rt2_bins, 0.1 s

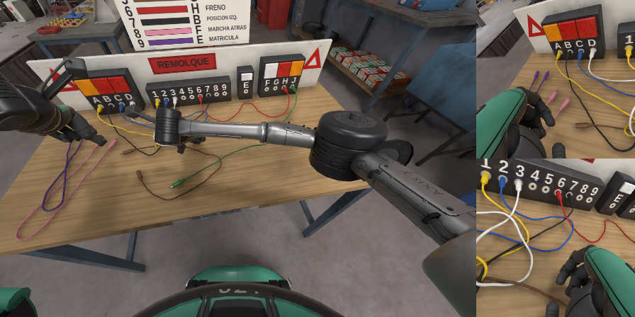R 513 170 30, 8 24 -97, 95 -32 0, 13, tips 17 27 106, 17 67 108, 6 43 75, -10 40 66, -21 39 59. L 437 355 139, 19 -16 -97, -64 -77 0, 13, tips 17 -27 107, 17 -66 108, 6 -44 74, -10 -40 66, -21 -39 60. Base. Head 0 46. Camera 128 0 451, 61 0 -79, 0 -100 0

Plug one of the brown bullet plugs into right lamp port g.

0 129 128 123 128 128 128 222 128 130 128 128 127 128 128 128 128 128 128 128 128 128 128 128 128 128 128 128 128 220 128 128 128 128 128 128 128 128 128 128 128 128 128 128 128 128 128 128 128 128
